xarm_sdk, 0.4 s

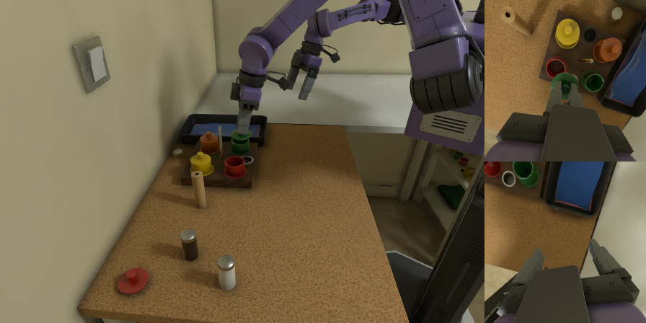R 494 58 164, 17 26 -95, 84 -55 0, 92. L 486 355 153, 15 14 -98, 67 -75 0, 17. Base. Camera 8 932 532, 54 -64 -55, -78 -63 -3
right.set_servo_cartesian([494.4, 57.9, 163.5, 180.0, -18.4, 57.0])
right.set_gripper_position(830)
left.set_servo_cartesian([485.8, 355.0, 152.7, -179.8, -12.1, 41.7])
left.set_gripper_position(152)
base.move(0.0, 0.0, 0.0)

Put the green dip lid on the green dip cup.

right.set_servo_cartesian([494.5, 58.0, 163.5, 180.0, -18.4, 57.0])
left.set_servo_cartesian([527.2, 300.0, 133.8, -180.0, -11.9, 41.6])
left.set_gripper_position(127)
